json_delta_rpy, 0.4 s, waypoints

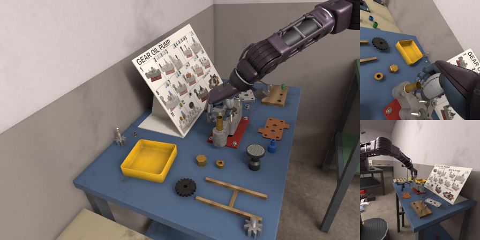R 554 -209 122, 6 -12 -99, 94 34 2, 14, tips 11 25 105, 19 52 105, 5 53 105, -9 35 50, -18 34 45. Base. Camera 373 333 518, 41 -71 -57, -90 -43 -10

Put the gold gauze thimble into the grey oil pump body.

{"arm": {"position": {"x": -0.6, "y": 0.4, "z": -11.0}, "rotation": {"roll": -0.6, "pitch": -0.1, "yaw": 0.0}, "grip": 0.01, "thumb": {"thumb_x": 2.0, "thumb_y": 6.0, "thumb_z": -2.0}, "index": {"index_x": -0.2, "index_y": -4.2, "index_z": -1.0}, "middle": {"middle_x": -0.3, "middle_y": -2.9, "middle_z": -1.0}, "ring": {"ring_x": 0.9, "ring_y": -0.6, "ring_z": 0.6}, "little": {"little_x": 0.5, "little_y": 0.0, "little_z": 0.8}}, "base": {"forward": 0.2, "left": 0.0, "turn_left": 0.0}}
